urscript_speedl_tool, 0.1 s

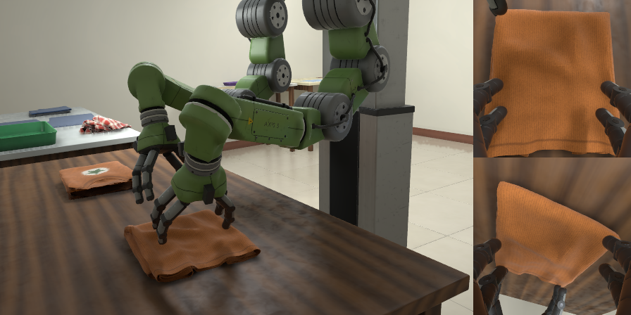R -158 287 890, 18 92 -35, 65 15 74, 115, tips 19 -65 147, 18 65 147, -18 65 147, -18 -65 147. L -99 312 771, -21 87 44, 90 0 44, 110, tips 18 63 146, 18 -63 146, -18 -63 146, -18 63 147. Base. Camera 1156, -1 24 97, 100 5 0

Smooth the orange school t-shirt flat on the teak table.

speedl(in_tool([-0.002, 0.000, 0.025, 0.01, 0.00, 0.54]), a=5) # right
rq_move(22) # right
set_thumb([0.000, 0.000, 0.000]) # right
set_index([0.000, 0.000, 0.000]) # right
set_middle([0.000, 0.000, 0.000]) # right
set_ring([0.000, 0.000, 0.000]) # right
speedl(in_tool([-0.013, -0.001, -0.004, 0.00, 0.00, 0.00]), a=5) # left
rq_move(32) # left
set_thumb([0.000, 0.000, 0.000]) # left
set_index([0.000, 0.000, 0.000]) # left
set_middle([0.000, 0.000, 0.000]) # left
set_ring([0.000, 0.000, 0.000]) # left
set_base([0.000, 0.000, 0.00])
